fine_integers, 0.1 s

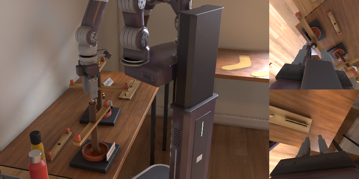R 448 -231 103, 0 0 -100, 85 -52 1, 30. L 12 479 316, 0 1 -100, 97 -25 0, 52. Base. Camera -903 1137 856, 64 -63 -43, -70 -71 -1
44805,-23084,10322,27355,15319,22,2971,1165,47892,31569,-24763,-19245,-34,5197,0,0,0

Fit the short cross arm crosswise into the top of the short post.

44809,-23150,10309,27361,15323,19,2971,2710,50129,34341,-23587,-20760,63,5197,5,9,-1
